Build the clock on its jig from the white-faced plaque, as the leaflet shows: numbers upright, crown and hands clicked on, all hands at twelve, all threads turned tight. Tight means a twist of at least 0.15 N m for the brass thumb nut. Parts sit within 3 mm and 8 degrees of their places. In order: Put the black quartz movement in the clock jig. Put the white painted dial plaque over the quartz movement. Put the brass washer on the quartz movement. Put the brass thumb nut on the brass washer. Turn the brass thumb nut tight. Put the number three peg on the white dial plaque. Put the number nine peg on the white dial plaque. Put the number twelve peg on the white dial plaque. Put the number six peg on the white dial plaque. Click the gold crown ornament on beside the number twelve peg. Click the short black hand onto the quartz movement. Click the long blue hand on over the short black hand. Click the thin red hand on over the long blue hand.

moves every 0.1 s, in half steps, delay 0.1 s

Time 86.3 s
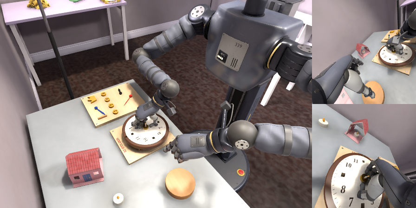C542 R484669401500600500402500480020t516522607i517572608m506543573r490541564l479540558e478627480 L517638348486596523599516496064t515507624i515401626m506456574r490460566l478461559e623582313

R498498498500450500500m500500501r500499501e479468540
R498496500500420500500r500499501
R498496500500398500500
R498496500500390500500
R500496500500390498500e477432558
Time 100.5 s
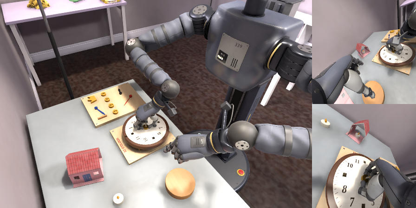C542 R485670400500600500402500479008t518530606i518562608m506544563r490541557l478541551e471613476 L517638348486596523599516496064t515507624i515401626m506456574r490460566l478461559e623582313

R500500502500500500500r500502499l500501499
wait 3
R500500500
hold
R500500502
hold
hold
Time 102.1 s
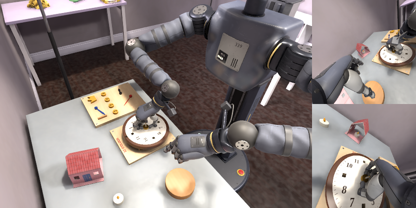C542 R485670400500600500402500480012t518528607i518565608m506545562r490543556l478542550e471613476 L517638348486596523599516496064t515507624i515401626m506456574r490460566l478461559e623582313

Rt499497500i498507500m500498507r500499505l500499504
Rm500500506r500499503l500500504
Ri499503500m500500505r500501504l501499504
Rt500501500
Ri500501500r500500503l501499503
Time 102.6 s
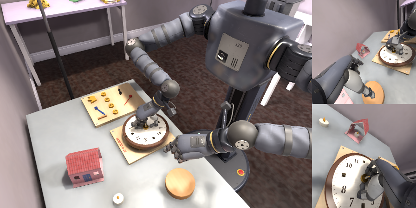C542 R485670400500600500402500480022t517521607i516573607m506543571r490541561l478540556e471613476 L517638348486596523599516496064t515507624i515401626m506456574r490460566l478461559e623582313

Ri500499501m500500501r500500502
hold
Ri500498501r500499501
Ri500498500r500499501
hold
R500502500500490500500i500498500
R500500500500470500500
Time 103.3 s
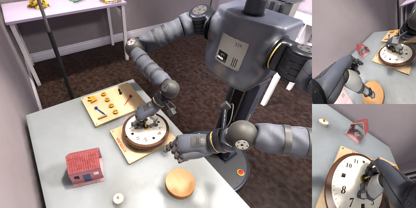C542 R485669400500600500402500479021t517522607i516573608m506543574r490540566l479539559e471613476 L517638348486596523599516496064t515507624i515401626m506456574r490460566l478461559e623582313

R502500500500452500500
R500500500500438500500i500499500e486470551
R498500500500436500500t501504500i501495500
R498500500500444498500
R500500500498462498500t501504500i501495500
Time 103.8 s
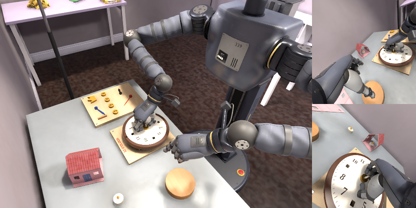C542 R484670400499600501424500435017t517524607i517568608m506543574r490540566l479539559e468607486 L517638348486596523599516496064t515507624i515401626m506456574r490460566l478461559e623582313

R500500500498484500500i500495500
R500500500t500502499i500495500
Rt499500500i499500500
Rt500506497i501493496m500500499r500500499l500500499
Rt501515493i503485492m500500497r500500497l500500497
Rt502521490i504480488
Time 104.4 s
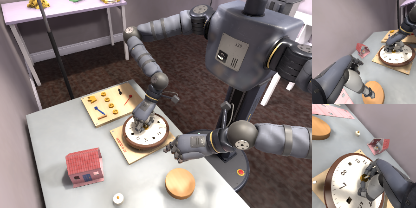C542 R484670400500600500433500426010t517528606i518564607m506543573r490540565l479539559e467605491 L517638348486596523599516496064t515507624i515401626m506456574r490460566l478461559e623582313

Rm500500497r500500497l501501497
Rt502522489i504478487m500500497r500500497
R502500500500502500500t503522489m500500497l501501498
R502500500500506500500m500500497r500500497l500500498
R500500500502514500500m500500497l500500498e499500486
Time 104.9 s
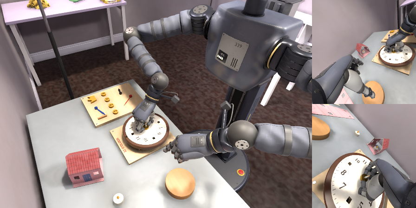C542 R484670400500600500432499427008t517530606i519563607m506543568r490540560l479540555e468605491 L517638348486596523599516496064t515507624i515401626m506456574r490460566l478461559e623582313

R500500500502524500500m500500497r500501497l500500498
R500500500500530500500
R500500500500532500500t505521489m500501498l500501498
R500500502500530500500
R500500502502526500500m500501498r499501499
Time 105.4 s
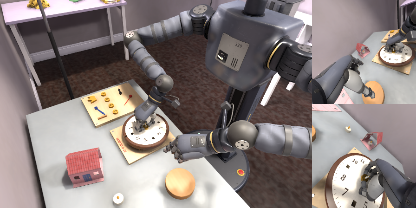C542 R485670400500600500416500445008t515530606i519563607m506544564r490541557l479541552e468608486 L517638348486596523599516496064t515507624i515401626m506456574r490460566l478461559e623582313

R500500502502520500500e499502484
R500500502
Rt506521489r500502499l500501500
hold
hold
R500500502500510500500
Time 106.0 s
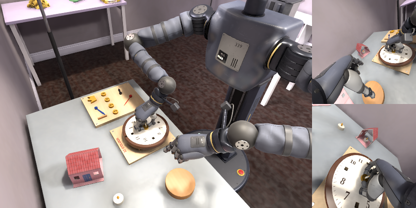C542 R485670400500600500411500455008t515530606i519563607m506545563r490543556l478542551e469609482 L517638348486596523599516496064t515507624i515401626m506456574r490460566l478461559e623582313

R500500502500520500500
R500500502500526498500
R500500502500528498500t508521488
R500500502500524500500
R500500504500516500500
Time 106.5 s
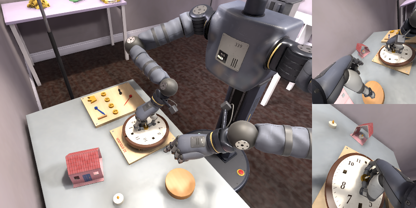C542 R485670400500600500404500470008t514531606i520562607m506545563r490543556l478542551e470612478 L517638348486596523599516496064t515507624i515401626m506456574r490460566l478461559e623582313

R500500504502510500500
hold
R500500502500502500500
hold
Rt508516493i502483491
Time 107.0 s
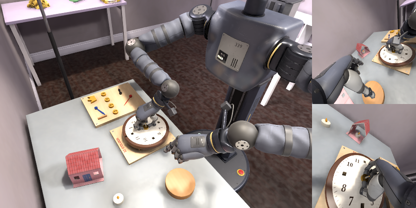C542 R485670400500600500403500478008t514531606i520562607m506545563r490543556l478542551e471613477 L517638348486596523599516496064t515507624i515401626m506456574r490460566l478461559e623582313

Rt503506498i500494498
Rt500499500i501500500
Rt499498500i501501500
R498500504t500496501i501502500
Rt500496500i501503500
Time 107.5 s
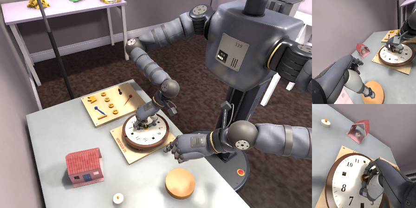C542 R485670400500600500402500478010t513529607i519564608m506545563r490543556l478542551e471613477 L517638348486596523599516496064t515507624i515401626m506456574r490460566l478461559e623582313

R500500500t501493499i499508499m500499505r500498503l501498503
Rt503493499i498508499m500498507r500499503l500499503
Rt503496500i498504500m500498507r500498506l500499504
Rt502500500m500500506r500499503l500499502
Ri499499501m500501504l501498504
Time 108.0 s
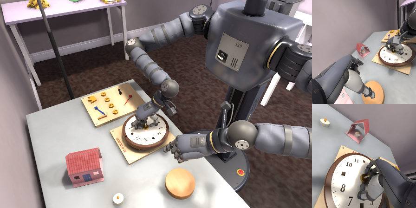C542 R485670400500600500402500478022t516521606i518573607m506543569r490542560l478541554e471613477 L517638348486596523599516496064t515507624i515401626m506456574r490460566l478461559e623582313

Rm500501503r500500502
Rl501499503
Ri499499500r500500502
Rr500500502l500500501
Rr500500502
hold
R500498502t500499500i499501500r500499501
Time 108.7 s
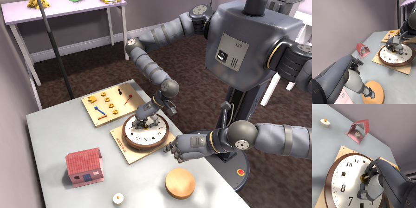C542 R485669400500600500402500478020t516522606i517571608m506543574r490541565l478539559e471613477 L517638348486596523599516496064t515507624i515401626m506456574r490460566l478461559e623582313

R491484509500492500500 L498506504500506500500
R474470520500482500500 L495514508496514500500
R444464544500460500500i500501500e478444597 L491530515490532499500
R419466566500438500500e484424649 L484544523486548499500
R404478579500426498500 L480552529484554499500
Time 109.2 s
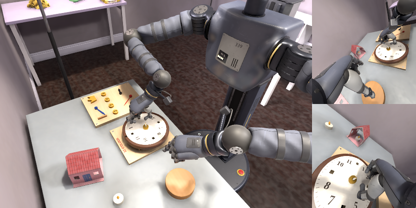C542 R476663407500600501410500457022t516521606i517572608m506543574r490540566l478539559e468607488 L516643350490597521596515478064t515507624i515401626m506456574r490460566l478461559e619583313

R403494583500424498500 L482554527482556501500
R414506572498434500500e530450611 L486548523484550501500
R429516557498446500500e523458570 L488540519488542499500
R436522549500452500500 L489536515488540499500
R445528542498462500500 L486544519486542499500
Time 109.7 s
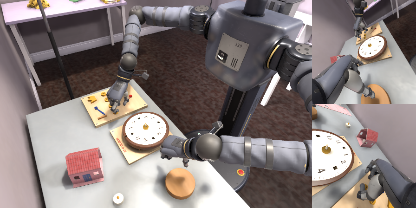C542 R454664426500600501451501413022t516521606i517573608m506543574r490540566l478539559e472591522 L511656356498600510576508435064t515507624i515401626m506456574r490460566l478461559e604589313

R457536533498472500500 L484554527486546499500
R476532520500482502500 L484550527488538501500
L486540521494522502500e459516513
R502502500500498500500 L491526517498510500500
L491512517
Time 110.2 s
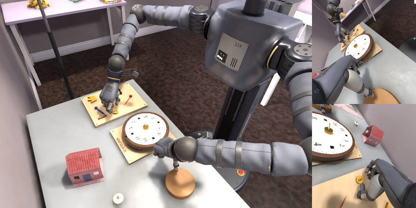C542 R446670432500600500468500405022t516521606i517573608m506543574r490540566l478539559e474590525 L507668362500600501552500415064t515507624i515401626m506456574r490460566l478461559e589596316

L490506519
L491502517
L493500512
L497500508
L502500506500498500500i500492498
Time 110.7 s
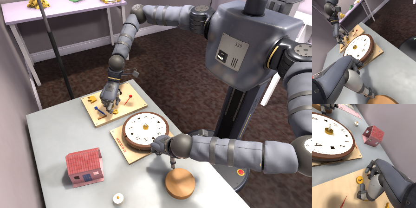C542 R446670432500600500468500405022t516521606i517573608m506543574r490540566l478539559e474590525 L505670366500600500551500414062t515507624i515405627m506456574r490460566l478461559e585597318

L504500504500496500500i500491497
Li500490497
Li500489497
L504500494500498500500i500489497
L511498485i500488496
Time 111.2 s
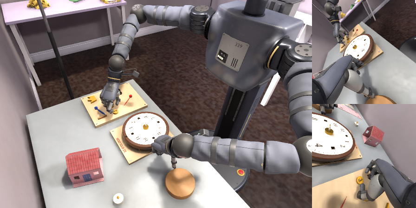C542 R446670431500600500468500405022t516521606i517573608m506543574r490540566l478539559e474590525 L506670366500600500553500415063t515508624i515402626m506456574r490460566l478461559e586597317

L516494477500498500500
L518492471502494500500i500496498
L518478471506480500500i500502501
L516456473512462501500i500503501e553472484
L514440471516450501500e566460483
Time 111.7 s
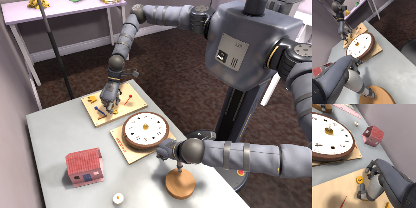C542 R446670432500600500468500405022t516521606i517573608m506543574r490540566l478539559e474590525 L510667360500600502559502420066t515508624i515396624m506456574r490460566l478461559e594596315

L516434471516444501500
L516430471518440501500
L518430471520440502500
L518432471518442501500
L516436473518444501500
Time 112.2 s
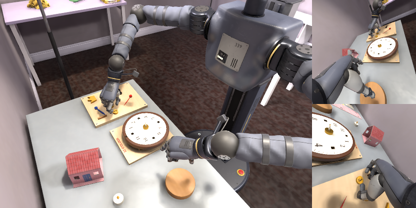C542 R446670432500600500468500405022t516521606i517573608m506543574r490540566l478539559e474590525 L514649353493598517592513462065t515507624i515398625m506456574r490460566l478461559e613585312

L512452481514456499500
L507472488508474499500
L502488494504488500500
hold
hold
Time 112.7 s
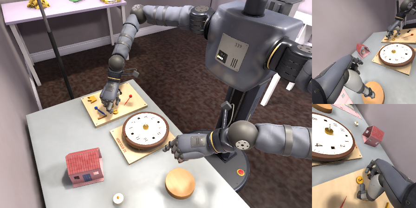C542 R446670432500600500468500405022t516521606i517573608m506543574r490540566l478539559e474590525 L517638348485596523599516496065t515507624i515398625m506456574r490460566l478461559e623582313

R502520500
R502538500t501504500i501496500
R500538500t501505500i501495500
R500528500i500495500
R500516500i500495500
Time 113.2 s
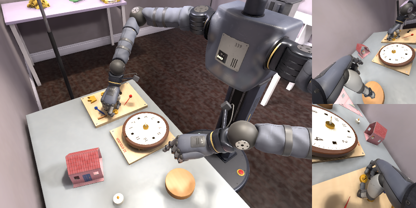C542 R446677432500600500468500405016t517525606i517569608m506543574r490540566l478539559e473593523 L517638348485596523599516496065t515507624i515398625m506456574r490460566l478461559e623582313

Rt500501500i500495500
Rt500502500
Rt500499500i500500501
Rt500502499i500498499
Rt500505498i501495498m500500497r500500497l501501498
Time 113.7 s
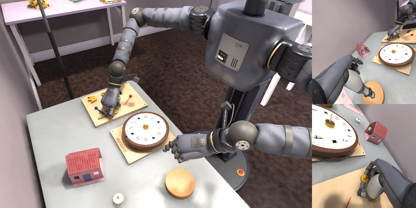C542 R446678431500600499468499405013t517526606i518565607m506543574r490540566l478539559e473594523 L517638348485596523599516496065t515507624i515398625m506456574r490460566l478461559e623582313

Rt500507498i501494498
Rm500500497r500500497l501501497
R500500502t500507497i501492497m500500497r500500497
R502494502m500500497l500500498
R504480500m500500497r500500497l500500498
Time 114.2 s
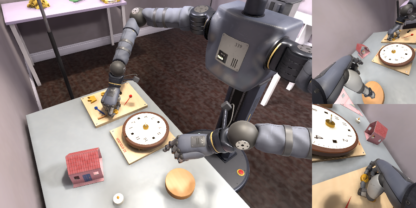C542 R446678432500600500468500405011t517528606i517565608m507544569r490540561l479540556e473594523 L517638348485596523599516496065t515507624i515398625m506456574r490460566l478461559e623582313

R511462493
R536436477t501506498i502491497m500500497r500501497l500501498e500476504
R567422461
R595444445502502500500m500500497r500501498l500501498
R607478438
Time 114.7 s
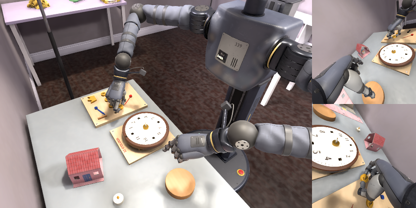C542 R457663426500600500468500405011t518528607i518565608m507544565r490541558l478541553e473589524 L517638348485596523599516496065t515507624i515398625m506456574r490460566l478461559e623581313

R593496443
R571502457t500507497m500501499r499501499l500501499
R542510477498502498500
R515516491
R502516498i501491496r500502499e498504494
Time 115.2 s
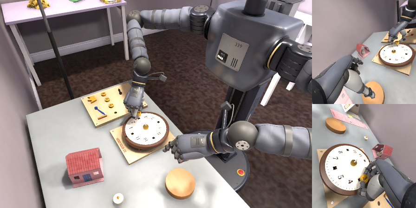C542 R476664414500600500467500406012t518528607i518565608m507544563r490542556l478542551e470594514 L517638348485596523599516496065t515507624i515398625m506456574r490460566l478461559e623581313

R500512500e498498496
hold
R500502500
hold
hold
hold
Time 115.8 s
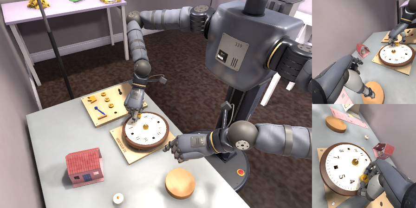C542 R476666414500600500467500406012t518528607i518565608m507545563r490543556l478542551e469595513 L517638348485596523599516496065t515507624i515398625m506456574r490460566l478461559e623581313

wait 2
R500500500t500510496i502489494
R500502498t500510495i502488493
R500504498t500512495i502486493
R500506500t501512495
hold
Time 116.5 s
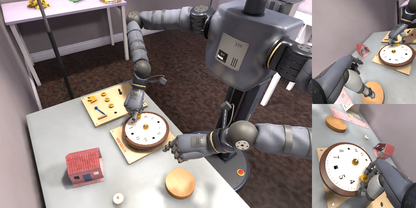C542 R476666414501600500467500406012t518528607i517565608m507545563r490543556l478542551e469595513 L517638348485596523599516496065t515507624i515398625m506456574r490460566l478461559e623581313

R500504502
R502502504
R502502504
R500504502
R500504500
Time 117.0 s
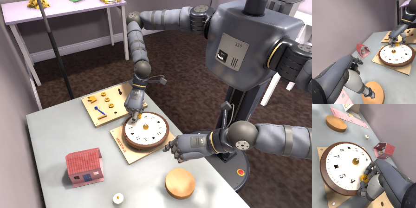C542 R476667414500600500467500406012t518528607i517564608m507545563r490543556l478542551e470595513 L517638348485596523599516496065t515507624i515398625m506456574r490460566l478461559e623581313

R500506500
hold
hold
hold
R500508500t500515493i503484492
R500514500t501516493i504483491
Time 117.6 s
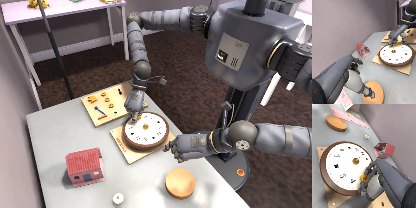C542 R476668414500600500467500406012t518528607i517564608m507545563r490543556l478542551e470596513 L517638348485596523599516496065t515507624i515398625m506456574r490460566l478461559e623581313

R500518502
R502520502
R502520502
R498518504i495488495
hold
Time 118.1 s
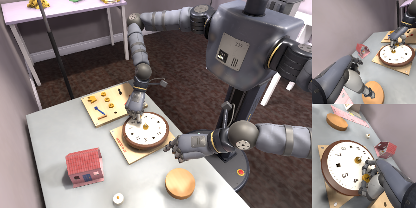C542 R477670414500600499467500406006t516531604i525559605m507545563r490543556l478542551e470597513 L517638348485596523599516496065t515507624i515398625m506456574r490460566l478461559e623581313

R494516504502502500500
hold
hold
R487510509t499507498i501493498
R485504509t499502499i500497499
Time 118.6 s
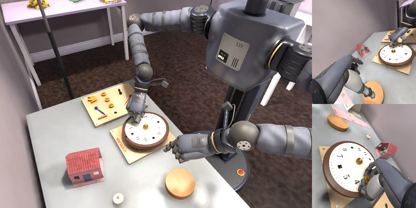C542 R478670413500600499467499406002t520534604i519558604m507545563r490543556l478542551e470598512 L517638348485596523599516496065t515507624i515398625m506456574r490460566l478461559e623581313

R485502507t500498500i500501500
R485500507t499497500i500501500 L496500502
R488496505t499496500i500502500
R488492505t498495501i499503500
R490482505t497493501i498507501m500499505r500498504l501498503
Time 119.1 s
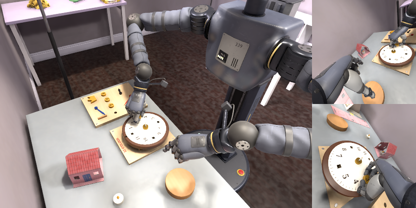C542 R477670414500600500467500406008t520530605i519562606m507545563r490543556l478542551e470597512 L517638348485596523599516496065t515507624i515398625m506456574r490460566l478461559e623581313

R494474506t496493501i498507501m500500506l500499503
R501476514t498496501i499506501m500500506r500498507l501498505
R510492525t499500501i499502501m500500506r500500504l500499503
R508502525t500501500i500499500m500499505r500500504
R507508517i500498500r500500502l500500502
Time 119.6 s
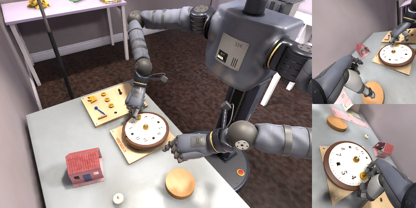C542 R477666418500600500466500406019t517524607i517571608m507544572r490541563l478540556e471595516 L517638348485596523599516496065t515507624i515398625m506456574r490460566l478461559e623581313

R503516508i500499500r500500502
R502524504r500500502
R500528504l501500502
R500530504r500499501
R502528504i499502504
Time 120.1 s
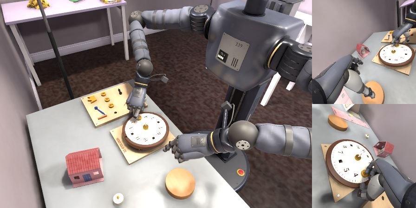C542 R478668419499600499466498406017t517524606i517568605m507543574r490541565l478540558e472596518 L517638348485596523599516496065t515507624i515398625m506456574r490460566l478461559e623581313

Ri499503506
hold
Ri498504507
R504524506i498505507
R502512506i498505508
R502500506t500497500i498509507e494486496
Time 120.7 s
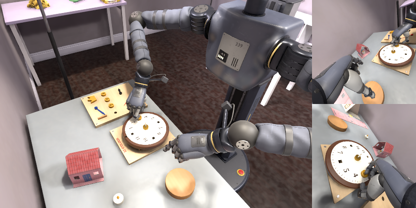C542 R478668418499600497466497406016t517524606i517568605m507543574r490540566l479539559e472597519 L517638349485596523599516496065t515507624i515398625m506456574r490460566l478461559e623581313

R500494506i498510506
R491490507i498510504
R468486520
R445482534502498500500i500502499
R422486548i501496496
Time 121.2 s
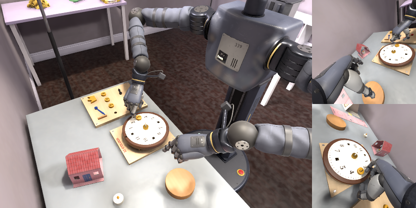C542 R473665422500600500466500406024t517521606i515578612m507543574r490540566l479539559e472593521 L517638348485596523599516496065t515507624i515398625m506456574r490460566l478461559e623582313

R405494557500498500500i501495496
R397502562i501496497
R399510562500498500500
R410522553
R429530543
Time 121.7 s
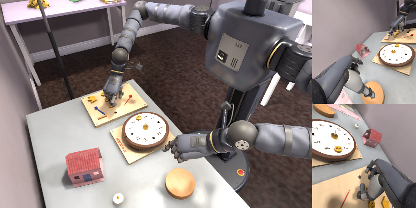C542 R450664436500600500468500405022t517521606i517573607m507543574r490540566l479539559e477588531 L517638348485596523599516496065t515507624i515398625m506456574r490460566l478461559e623582313

R458528527e496504494
R483520511e496502494
R496510502e498498498
R500504500
R500500500
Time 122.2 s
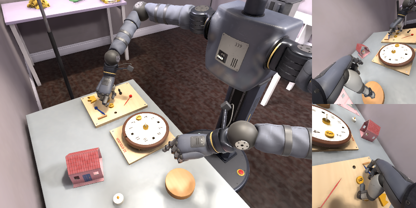C542 R439670443500600500468500405022t517521606i517573607m507543574r490540566l479539559e477589531 L517638348485596523599516496065t515507624i515398625m506456574r490460566l478461559e623582313

hold
R500504500
R500520500500498500500
R500534502t500502500i500496500
R500536502i500495500
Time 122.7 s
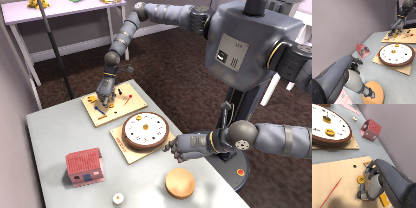C542 R439672443500600500469500405022t517521606i517573607m507543574r490540566l479539559e477589530 L517638348485596523599516496065t515507624i515398625m506456574r490460566l478461559e623582313

R500530500
R500518500t501503500i501495500
Rt501503500i501495500
R502504502t500503501
Rt500503501i500496501 L500500500
